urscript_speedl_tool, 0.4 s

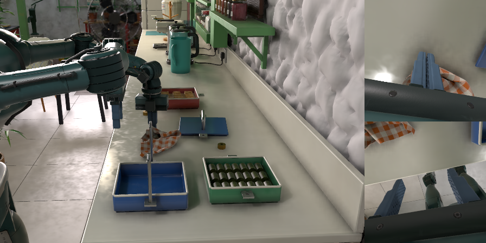R -193 397 1119, 0 100 0, 6 0 -100, 70. L -106 506 1335, 0 100 0, 99 0 -12, 2. Base. Camera 534, 0 34 94, 100 0 0

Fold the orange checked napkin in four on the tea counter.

speedl(in_tool([0.000, 0.000, 0.000, 0.00, 0.00, 0.00]), a=5) # right
rq_move(93) # right
speedl(in_tool([0.000, 0.000, 0.003, 0.00, 0.00, 0.00]), a=5) # left
rq_move(163) # left
set_base([0.000, 0.000, 0.000])
